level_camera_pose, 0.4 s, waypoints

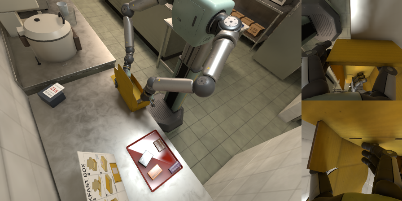R -93 939 763, -16 51 -85, 96 27 -2, 56, tips 0 -40 145, 23 32 143, 0 34 146, -23 34 146. L 85 938 643, -10 98 19, -87 1 -49, 101, tips 0 61 145, 23 -58 147, 0 -58 147, -23 -58 147. Base. Camera 1780, 12 81 57, 99 -15 0
R477735441484551415596527498056t500500500i500500500m500500500r500500500 L521734411490598519413501451101t500500500i500500500m500500500r500500500 B500500500

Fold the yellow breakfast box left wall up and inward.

R476739442481552417595531498042t500506500i500501503m500501500r500501500 L521729411461568562414497449099t500499500r500501500
